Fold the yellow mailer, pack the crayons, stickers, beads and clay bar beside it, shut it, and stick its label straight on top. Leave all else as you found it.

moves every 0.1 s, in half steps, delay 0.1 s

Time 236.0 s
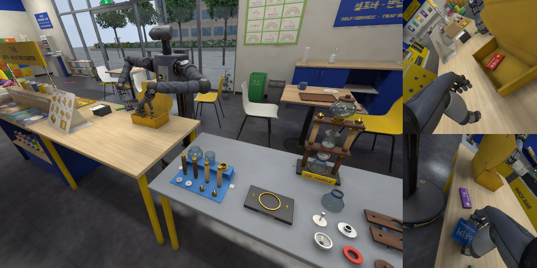C531 R315647637500600500563500423051t516515624i521580625m504580625r488580622l473580609e314550712 L400613517500600500590500455060t515491624i521416626m504415625r487415621l472413609e498568515

Rt501530493r500494499
Rt501533492i500480497m500487498l500496500
hold
Rt501532491m500489498
Rt500530492i499483497m500490498
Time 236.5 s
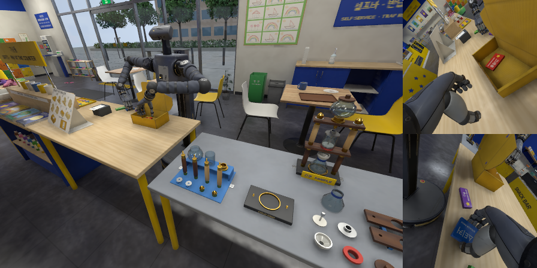C531 R315647637500600500563500423048t516516624i521579625m504579625r487578622l473576609e314550712 L400613517500600500590500455060t515491624i521416626m504415625r487415621l472413609e498568515

R500502500t500527494i499485498m500491498
Rt500525495i500486498
Rt499523495i500487498m501492498r500496499
Rt499522495
Rt499522496m501493499
R500482500t499523496r501497500
R500446500t499525495i500486498m500492499
R501418499t500526494m500492498
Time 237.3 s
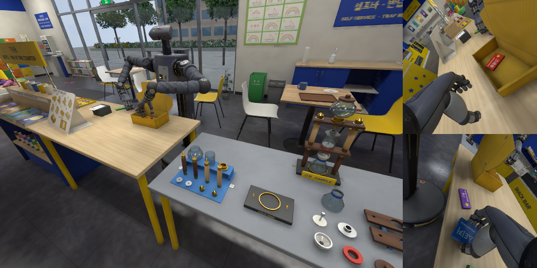C531 R315642637500600500563500423049t515515624i521579625m504579626r488579622l473576609e315546713 L400613517500600500590500455060t515491624i521416626m504415625r487415621l472413609e498568515

R503410497r500496499
R507416487500498500500
R515424469500492500500
R524444447501486499500
R536472425501482499500
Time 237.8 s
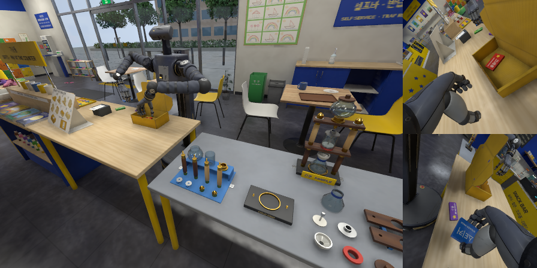C531 R318620630500600500568500426049t515515624i521579625m504579625r488579621l473576609e318542715 L400612517500600500590500455060t515491624i521416626m504415625r487415621l472413609e498568515

R544490409500478500500
R545496405500478500500
R545496405499478499500
R548496405499478499500
R550498407499478501500e468582384
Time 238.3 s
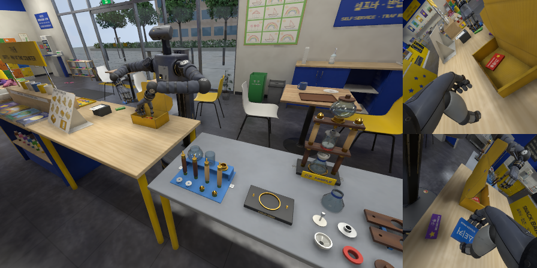C531 R331619604501600500582500442049t515515624i521579625m504579625r488579621l473576609e305570694 L400612517500600500589500455060t515491624i521416626m504415625r487415621l472413609e498568515

R547498407499478501500
R548498408500476500500
R554498411500476500500
R563500418499476501500
R574502430497476500500
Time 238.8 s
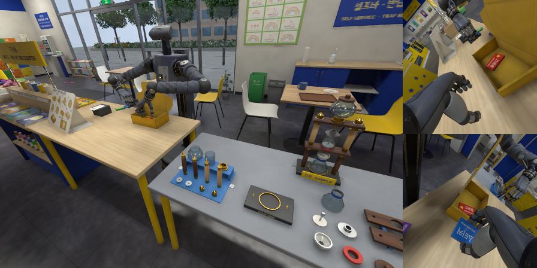C531 R346619579500600500593500462049t515515624i521579625m504579625r488579621l473576609e302585660 L400613517500600500590500455060t515491624i521416626m504415625r487415621l472413609e498568515

R585504442499476499500
R592508455500476500500
R594512463499476501500e530514412
R596518468499478499500
R577532477499482499500
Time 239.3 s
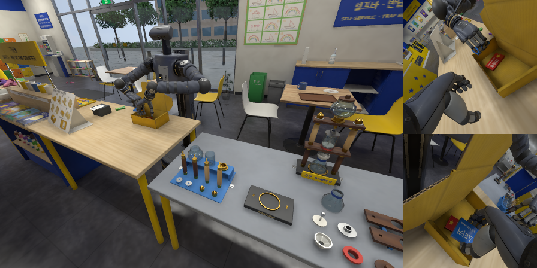C531 R371622567500600500599500484049t515515624i521579625m504579625r488579621l473576609e309591634 L400613517500600500590500455060t515491624i521416626m504415625r487415621l472413609e498568515

R545552493500490500500
R520562503
R507566510
R503558509499500499500
R501540504
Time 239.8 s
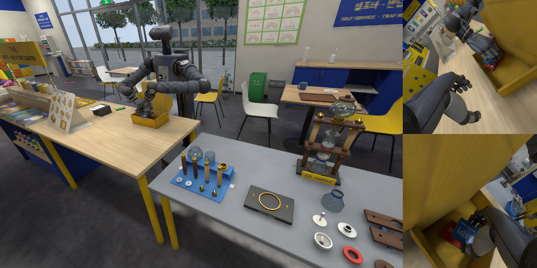C531 R377638567500600500599500489049t515515624i521579625m504579625r488579621l473576609e314599633 L400613517500600500589500455060t515491624i521416626m504415625r487415621l472413609e498568515

R501526501
R500522500
R499516501
hold
R500500500
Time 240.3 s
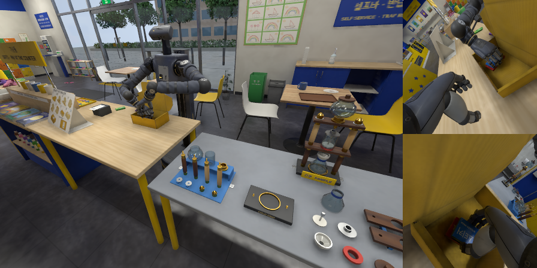C531 R377643567500600500599500489049t515515624i521579625m504579625r488579621l473576609e315601635 L400613517500600500590500455060t515491624i521416626m504415625r487415621l472413609e498568515

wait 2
Rt500513498i500493499m500496499r500498500
Rt501500500i500499500m500499500r500499500
Rt500499500i500502500m500501500r500502500l500502500
Rt500498500i500503500m500503500r500503500l500503500
Rt500498500i500504500m500504500r500505500l500505500
Rt499492500i500507500m500508500r500508500l500511500
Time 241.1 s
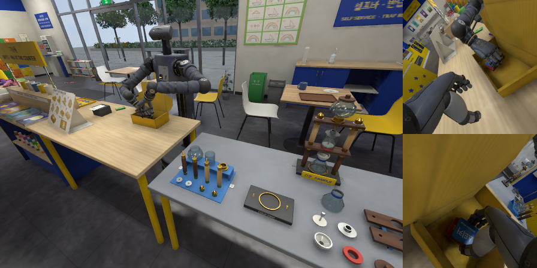C531 R377643567500600500599500489056t516511624i521582625m504582625r487582621l473579609e315601635 L400613517500600500590500455060t515491624i521416626m504415625r487415621l472413609e498568515

Rt499488500i500511500m500511500r500511500l500516498
Rt499491500
Rt500496500r500505500
Ri500501500l500501500
hold
hold
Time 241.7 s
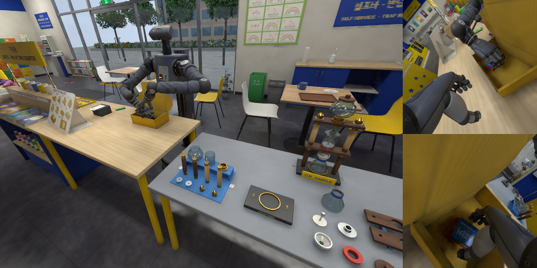C531 R378643567500600500599500489077t515501624i521593625m504593625r487593622l472595607e315601635 L400613517500600500590500455060t515491624i521416626m504415625r487415621l472413609e498568515

R499480499
R499448496
R495428494
R492422494
R476430501500504500500
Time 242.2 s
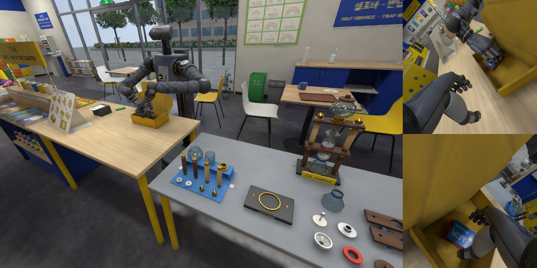C531 R377631566500600500599500489077t515501624i521593625m504593625r487593622l472594607e313595631 L400613517500600500590500455060t515491624i521416626m504415625r487415621l472413609e498568515

R447442511500512500500
R423460523500518500500e462466555
R407476533501522501500
R404486538500524500500
R407492544501524499500
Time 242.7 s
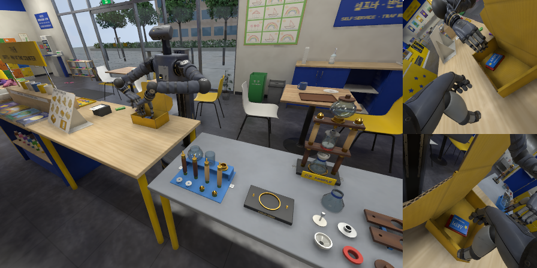C531 R358619571500600500597500474077t515501624i521593625m504593625r487593622l472594607e304587647 L400613517500600500590500455060t515491624i521416626m504415625r487415621l472413609e498568515

R411496551501522499500
R418500561501522501500
R424502571501522501500
R427504577500522500500
R431504579500520500500
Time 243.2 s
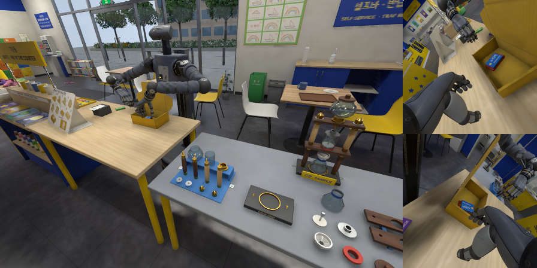C531 R335618588500600500589500454077t515501624i521593625m504593625r487593622l472594607e301580676 L400613517500600500590500455060t515491624i521416626m504415625r487415621l472413609e498568515

R433506580500520500500
R433506580501520501500
R433506580501520501500
R433506577501520499500
R431504579501522499500
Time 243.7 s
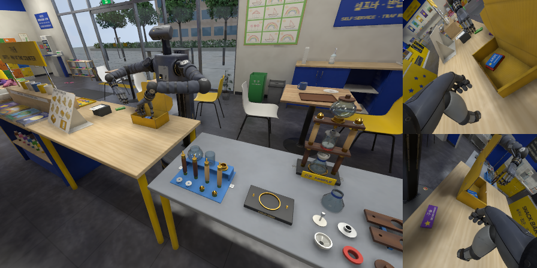C531 R316620610500600500578500437077t515501624i521593625m504593625r487593622l472594607e307563702 L400613517500600500590500455060t515491624i521416626m504415625r487415621l472413609e498568515

R431506579500522500500
R433506580500520500500
R433506580501520501500
R433506580501520501500e526456528
R443518568500518500500
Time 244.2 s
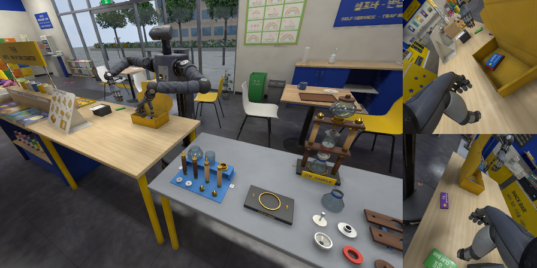C531 R297621632500600500564500423077t515501624i521593625m504593625r487593622l472594607e315545713 L400613517500600500590500455060t515491624i521416626m504415625r487415621l472413609e498568515

R459538547500512500500
R478542526503506500500
R493522510
R499504501
hold
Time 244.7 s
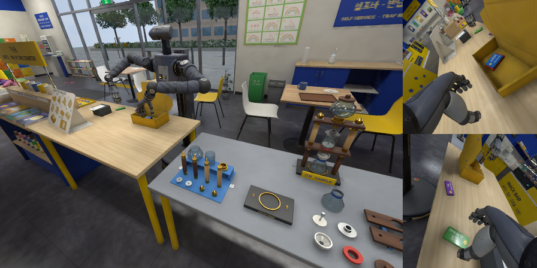C531 R289628641500600500557500418077t515501624i521593625m504593625r487593622l472594607e316545714 L400613517500600500590500455060t515491624i521416626m504415625r487415621l472413609e498568515

hold
hold
hold
R500500497
hold
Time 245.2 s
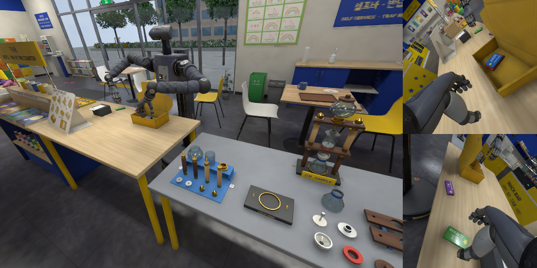C531 R289628641500600500557500418077t515501624i521593625m504593625r487593622l472594607e316545714 L400613517500600500590500455060t515491624i521416626m504415625r487415621l472413609e498568515

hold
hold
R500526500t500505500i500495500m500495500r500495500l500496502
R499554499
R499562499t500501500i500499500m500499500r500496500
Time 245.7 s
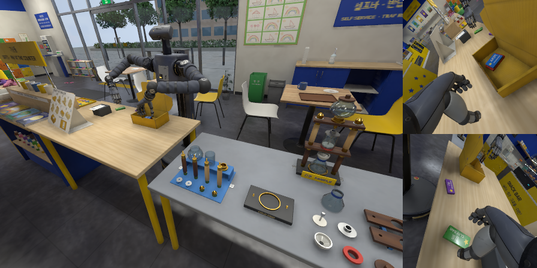C531 R289634641500600500557500418070t515504624i521589625m504589625r487590622l472591609e314548712 L400613517500600500590500455060t515491624i521416626m504415625r487415621l472413609e498568515

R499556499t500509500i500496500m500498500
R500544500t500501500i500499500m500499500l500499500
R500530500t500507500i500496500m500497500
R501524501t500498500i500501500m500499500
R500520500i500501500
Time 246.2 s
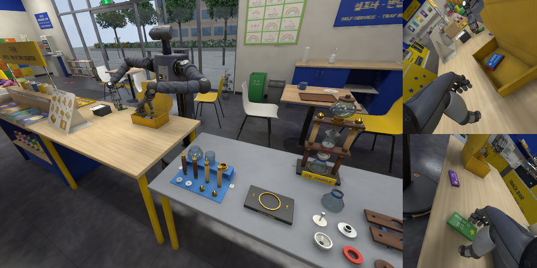C531 R289645640500600500557500418062t515510624i521586625m504587625r487588622l472589609e312553710 L400612517500600500590500455060t515491624i521416626m504415625r487415621l472413609e498568515

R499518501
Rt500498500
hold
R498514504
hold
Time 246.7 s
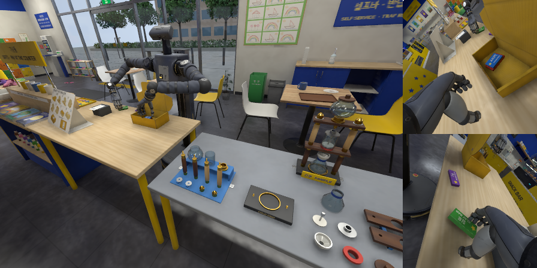C531 R289645640501600499557498418068t515506624i521589625m504589625r487588622l472590609e312554709 L400613517500600500590500455060t515491624i521416626m504415625r487415621l472413609e498568515

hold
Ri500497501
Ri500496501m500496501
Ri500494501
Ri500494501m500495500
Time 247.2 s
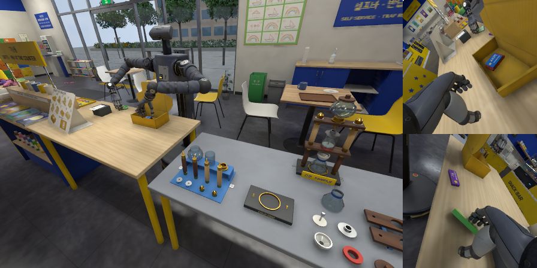C531 R289647641501600500557499418066t515506624i521587626m504587626r487588622l472590609e312554709 L400613517500600500590500455060t515491624i521416626m504415625r487415621l472413609e498568515

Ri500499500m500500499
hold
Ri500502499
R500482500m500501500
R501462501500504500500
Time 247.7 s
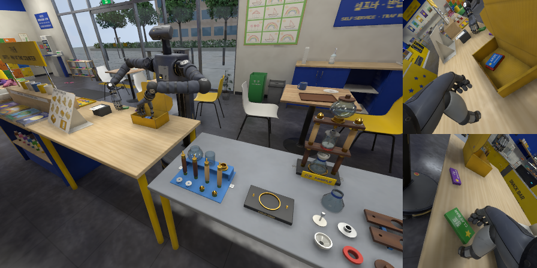C531 R289645641500600500557500418066t515506625i521587625m504587625r487588622l472590609e312554709 L400613517500600500589500455060t515491624i521416626m504415625r487415621l472413609e498568515

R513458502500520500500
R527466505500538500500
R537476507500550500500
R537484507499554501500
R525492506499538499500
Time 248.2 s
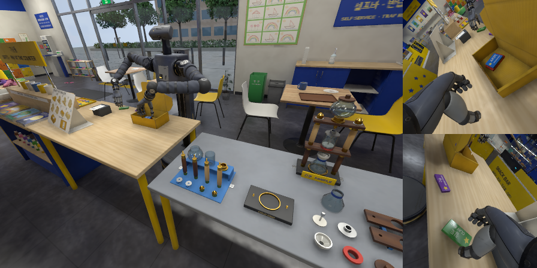C531 R296637642500600500524500403066t515506625i521587625m504587625r487588622l472590609e319538716 L400613517500600500590500455060t515491624i521416626m504415625r487415621l472413609e498568515

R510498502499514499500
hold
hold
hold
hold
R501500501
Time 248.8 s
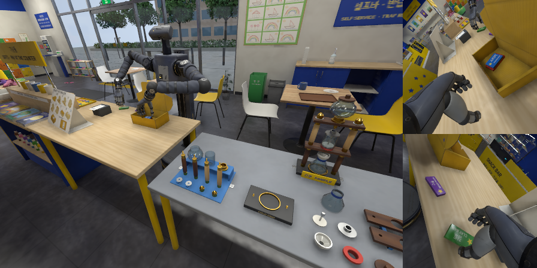C531 R297637642500600500518500402066t515506625i521587625m504587625r487588622l472590609e320537716 L400613517500600500590500455060t515491624i521416626m504415625r487415621l472413609e498568515

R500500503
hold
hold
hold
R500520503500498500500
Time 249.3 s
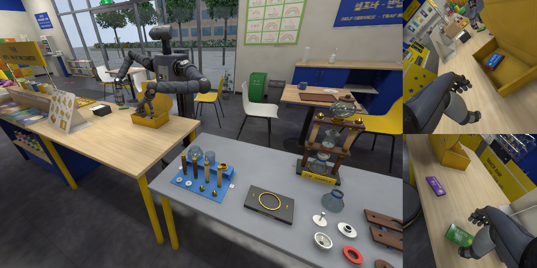C531 R297637643500600500518500402066t515506625i521587625m504587625r487588622l472590609e320537716 L400613517500600500590500455060t515491624i521416626m504415625r487415621l472413609e498568515

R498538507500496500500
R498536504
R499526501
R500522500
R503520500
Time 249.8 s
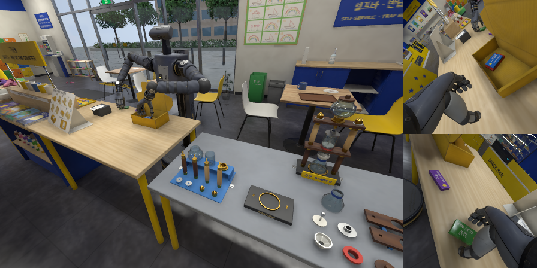C531 R297645643500600500520500402066t515506625i521587625m504587625r487588622l472590609e317542715 L400613517500600500590500455060t515491624i521416626m504415625r487415621l472413609e498568515

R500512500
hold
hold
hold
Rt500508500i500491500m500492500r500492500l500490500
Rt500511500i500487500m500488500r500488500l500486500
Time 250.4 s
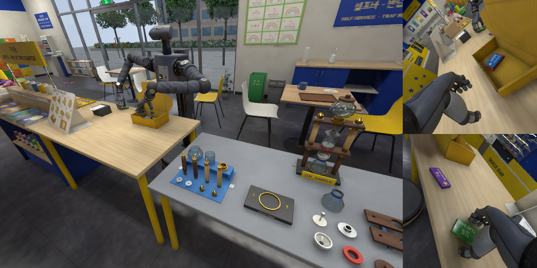C531 R297647643500600500520500402063t515508625i521585625m504585625r487586622l472586609e317543715 L400613517500600500590500455060t515491624i521416626m504415625r487415621l472413609e498568515

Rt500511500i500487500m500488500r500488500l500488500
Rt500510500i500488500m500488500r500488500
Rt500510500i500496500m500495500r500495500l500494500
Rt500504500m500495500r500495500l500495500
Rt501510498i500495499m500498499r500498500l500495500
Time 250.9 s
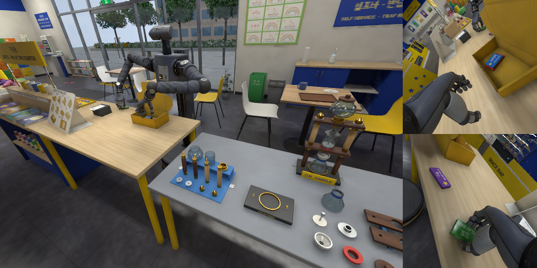C531 R297647643500600500520500402037t515519625i521572625m504572626r487572622l472571609e317543715 L400613517500600500590500455060t515491624i521416626m504415625r487415621l472413609e498568515

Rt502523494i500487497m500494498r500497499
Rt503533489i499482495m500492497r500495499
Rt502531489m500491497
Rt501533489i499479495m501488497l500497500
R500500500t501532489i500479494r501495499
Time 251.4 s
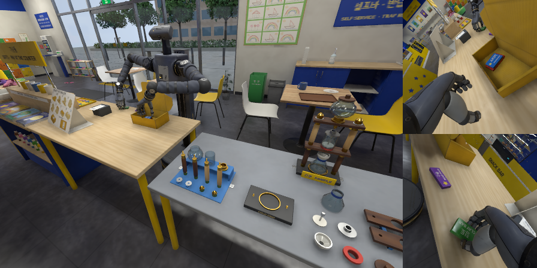C531 R297647643500600500520500402034t517522624i520571625m504571625r487570622l472568609e317543715 L400613517500600500590500455060t515491624i521416626m504415625r487415621l472413609e498568515

hold
Rt500530491i500481495m500490497
Rt499527492i500484496m500491497
R501502501t499525493i500485496m500492497r500497499
Rt498522494i500486497m500493498
Rt498521495
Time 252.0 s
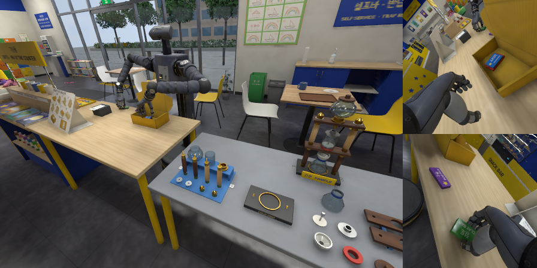C531 R297647643500600500520500402034t516521625i521571625m504570625r487570622l472566609e317543715 L400613517500600500590500455060t515491624i521416626m504415625r487415621l472413609e498568515

R500502500t498520495i500487497
hold
R500482500r501498500
R500446500t498523494i499487497m501493498
R500418500
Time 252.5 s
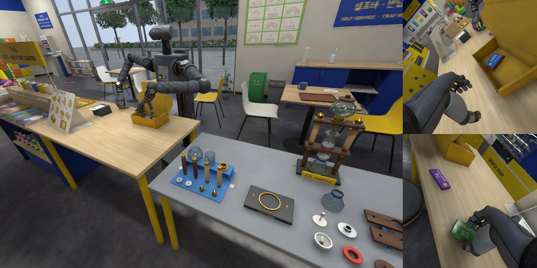C531 R296642643500600500520500402035t515521625i521570626m504570626r488571622l472566609e318540716 L400613517500600500590500455060t515491624i521416626m504415625r487415621l472413609e498568515

R501410499500498500500t500524494i499486497r500496499
R509416489500494500500t500523494
R519424471500488500500e514464500
R535444450500480500500i500487496
R550470431500472500500
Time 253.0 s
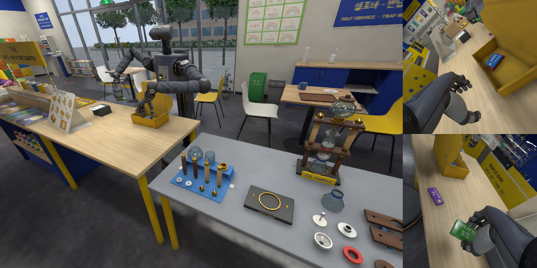C531 R301621637500600500529500404035t515521624i521570626m504570626r487571622l472566609e323530717 L400612517500600500590500455060t515491624i521416626m504415625r487415621l472413609e498568515

R558488418500466500500t500521495i500488497
R559496414500464497500t501522494
R562498414499464499500t501524494i500487497
R561498416499464499500
R561498416500464500500
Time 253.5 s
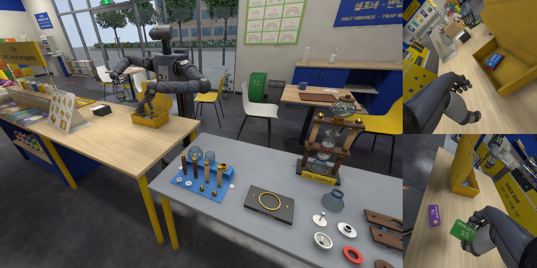C531 R318619614501600500560500420035t515521624i521570626m504570626r487571622l472566609e311554708 L400612517500600500589500455060t515491624i521416626m504415625r487415621l472413609e498568515

R559498414499466501500
R561496413499466501500
R562498414500464500500
R565498414500464500500
R566498416499464499500
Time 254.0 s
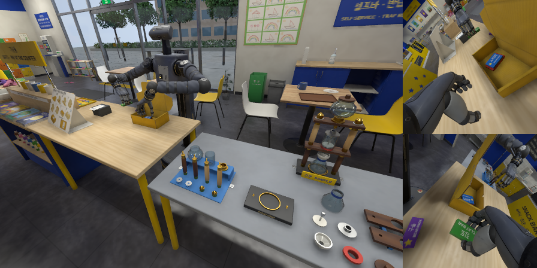C531 R335619590500600500583500444035t515521624i521570626m504570626r487571622l472566609e305587677 L400613517500600500590500455060t515491624i521416626m504415625r487415621l472413609e498568515

R569498421499464499500
R576500429500466500500
R584502440499470501500
R592504452497472500500
R596508459499474499500
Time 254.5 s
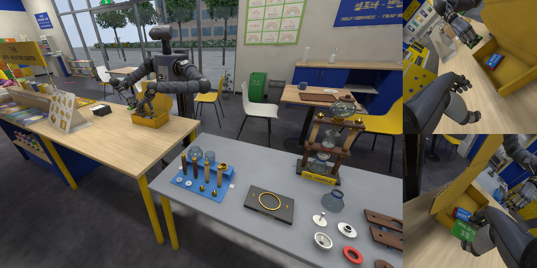C531 R357619572500600500596500473035t515521624i521570626m504570626r487571622l472566609e309596645 L400613517500600500590500455060t515491624i521416626m504415625r487415621l472413609e498568515

R596510465500476500500
R584520473500480500500
R566538485499486499500
R541556497499492499500
R520564506
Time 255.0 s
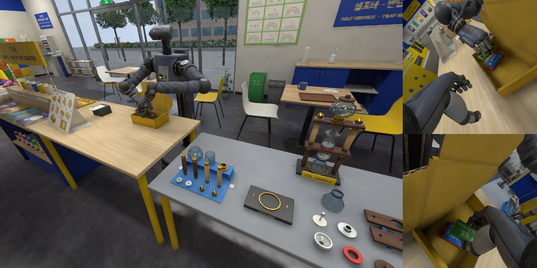C531 R377628566500600500599500489035t515521624i521570626m504570626r487571622l472566609e318602632 L400613517500600500590500455060t515491624i521416626m504415625r487415621l472413609e498568515

R505556509
R501540507
R501526501
R500520500
R500514500
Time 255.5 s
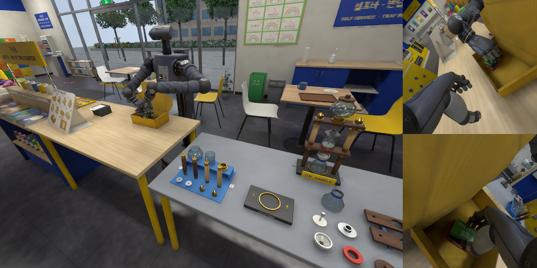C531 R378639567500600500599500489035t515521624i521570626m504570626r487571622l472566609e320607635 L400613517500600500590500455060t515491624i521416626m504415625r487415621l472413609e498568515

hold
Rt502524493i499486496m500492497
hold
hold
Rt502527493i499485496e487484495
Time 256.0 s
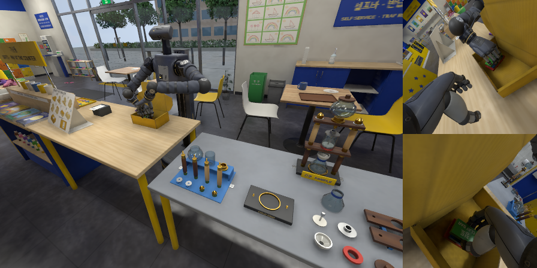C531 R378640567500600500599500489035t516520624i521570625m504570625r488570622l472566609e320607635 L400613517500600500590500455060t515491624i521416626m504415625r487415621l472413609e498568515

Rt501528492m500492498e471464492
Rt501529492i500484496r500496499e465452489
R500500500500500500500t501528492e468448489
Re471448486
Rt501526493i499485496e474450486
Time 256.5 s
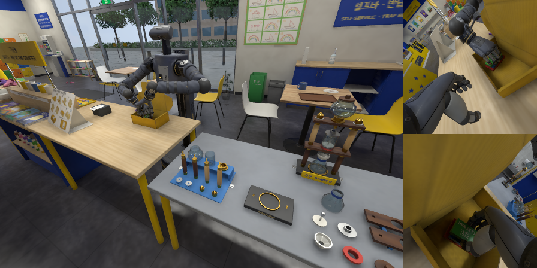C531 R378640567500600500599500489034t516520624i521570626m504570625r487570622l472566609e312594632 L400613517500600500590500455060t515491624i521416626m504415625r487415621l472413609e498568515

Rt500525493i499486496e483464491
hold
Rt500524494m501493498r501497499
hold
Ri500487497
Rt500520495i500489497m500494498r500498499
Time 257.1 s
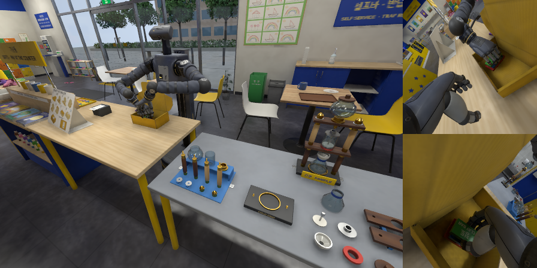C531 R378640567500600500599500489035t516520624i521570625m504570625r488570621l472566609e310590631 L400613517500600500590500455060t515491624i521416626m504415625r487415621l472413609e498568515

Rt500509499i500495499m500497499r500499500
Rt500499500i500501500m500501500r500501500
Rt500498500i500502500m500502500r500502500l500502500
Rt500498500i500503500m500503500r500503500l500504500
Rt500497500i500504500m500504500r500504500l500505500
Rt500492500i500510500m500510500r500510500l500517500
Rt500490500i500513500m500513500r500513500l500516501
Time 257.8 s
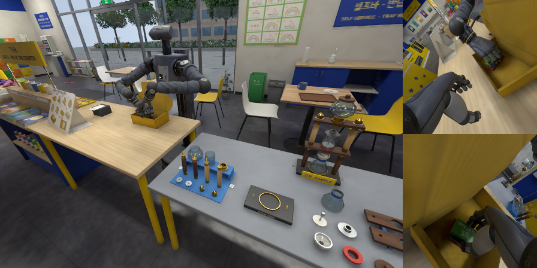C531 R378640567500600500599500489047t516514625i521576626m504577626r488576622l472574610e310590631 L400613517500600500590500455060t515491624i521416626m504415625r487415621l472413609e498568515

Rl501511500
Rt499496500
Rr500502500l500504499
hold
Rt500501500
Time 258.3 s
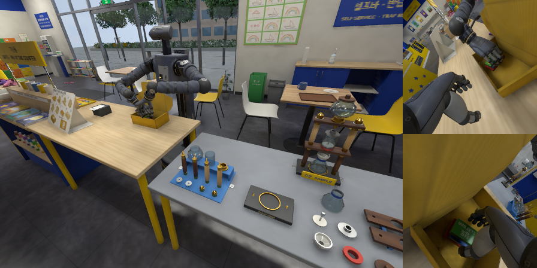C531 R378640567500600500599500489065t515507625i521586626m504586626r488587622l472589609e310590631 L400613517500600500590500455060t515491624i521416626m504415625r487415621l472413609e498568515

hold
R500496500
R497470497
R495440494
R489424494
R479424498501504501500
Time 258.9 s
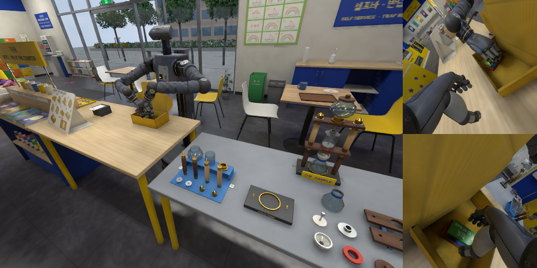C531 R377631566500600500599500489064t515507625i521586626m504586626r488587622l472589609e308585630 L400613517500600500590500455060t515491624i521416626m504415625r487415621l472413609e498568515

R450442511500512500500
R419464524500520500500
R401480535500524500500e465470585
R401488541501528499500
R409498547501540499500
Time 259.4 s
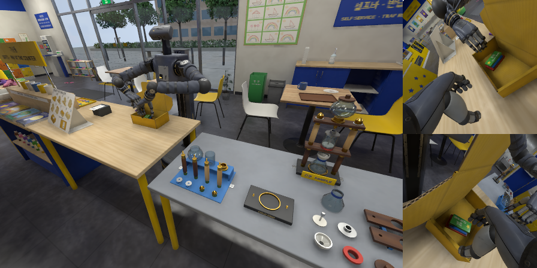C531 R358619571500600500596500473064t515507625i521586626m504586626r488587622l472589609e300577648 L400613517500600500590500455060t515491624i521416626m504415625r487415621l472413609e498568515

R419510557501550501500
R434518562501558501500
R450524564500562500500
R460528562500562500500
R467528561500562500500
